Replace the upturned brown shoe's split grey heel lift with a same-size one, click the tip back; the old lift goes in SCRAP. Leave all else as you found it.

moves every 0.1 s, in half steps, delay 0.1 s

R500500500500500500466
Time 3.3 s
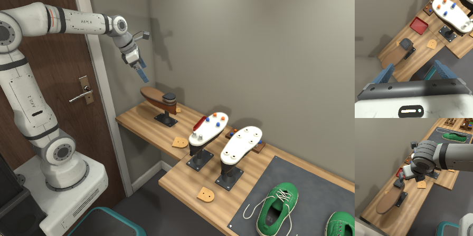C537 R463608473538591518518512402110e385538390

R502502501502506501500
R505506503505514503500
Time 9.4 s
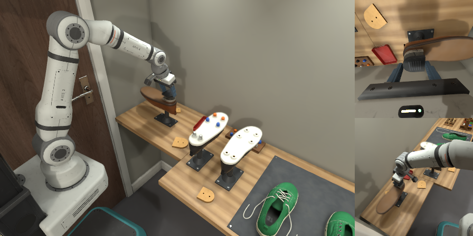C537 R488645494523594526425500566059e416547421

hold
hold
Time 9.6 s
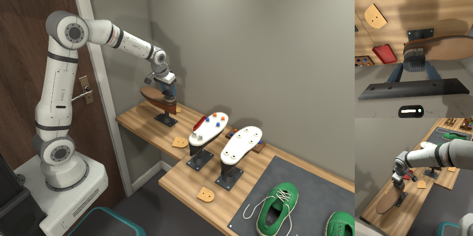C537 R488645494523594526425500566059e416547421

R489500510
R473500523
R451502542
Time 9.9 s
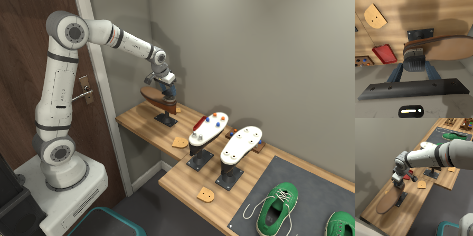C537 R487645495523594526425500566059e415547421

R434504557
R427508564
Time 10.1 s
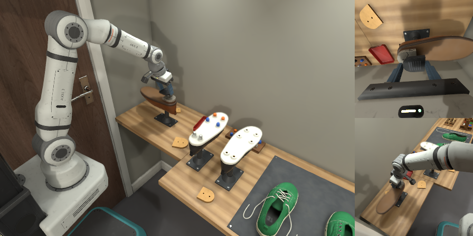C537 R482645499523594526425500566059e414547423

R429516561499500502500
R449534545
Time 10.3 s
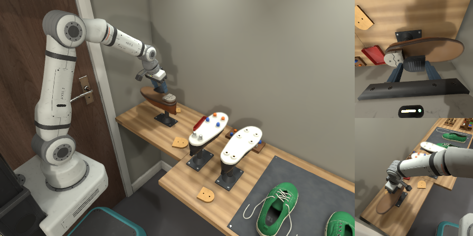C537 R474646506523594526425500566059e411547425

R471548526
R489544510
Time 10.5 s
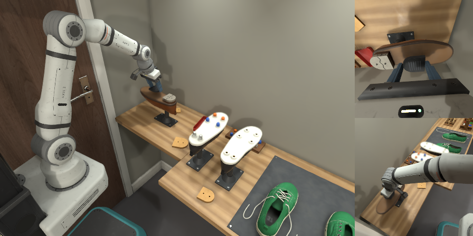C537 R468649511522594525425500566059e410548429

R496528502500500500517
R498512499
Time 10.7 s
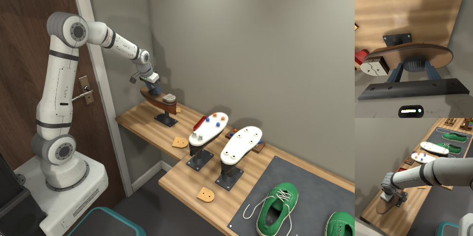C537 R467654513522594525425500566059e411550432

hold
hold
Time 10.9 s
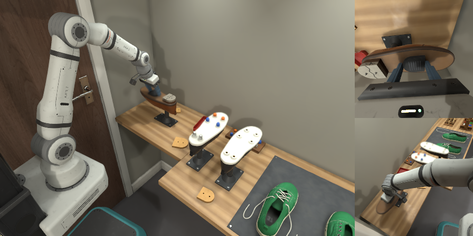C537 R467656513522594525425500566061e412550432

hold
hold
